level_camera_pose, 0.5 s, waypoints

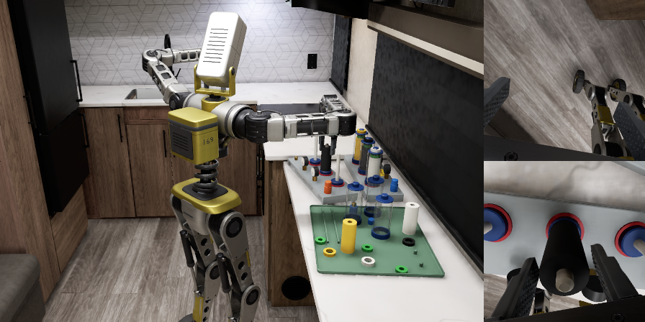R 350 716 1857, 0 100 0, 56 0 -83, 56. L -136 566 2191, 0 100 0, 68 0 -74, 110. Base. Camera 862, -1 38 93, 100 1 0
R588679714500600500556500417056 L466642798500600500568500426110 B500500500

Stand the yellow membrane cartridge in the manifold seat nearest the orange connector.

R588664707500600500556500417056
